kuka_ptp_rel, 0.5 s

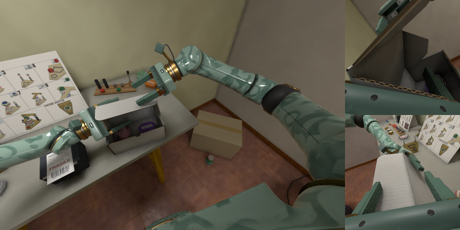R joints 70 38 -61 96 -77 63 -71, 501 -23 238, -3 93 -37, 100 3 0, 84. L joints 83 45 -110 96 -126 -39 -9, 514 51 158, 28 -96 2, -66 -21 -72, 85. Torso joints 336. Base. Camera 141 -24 519, 62 -21 -76, -32 -95 0

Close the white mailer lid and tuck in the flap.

R: PTP_REL {A1 -2.59, A2 -0.19, A3 -0.59, A4 -0.68, A5 0.05, A6 -0.93, A7 -2.25}
L: PTP_REL {A1 -0.13, A2 -0.10, A3 0.05, A4 -0.39, A5 -0.07, A6 -0.52, A7 0.10}
L: GRIP(83.9)
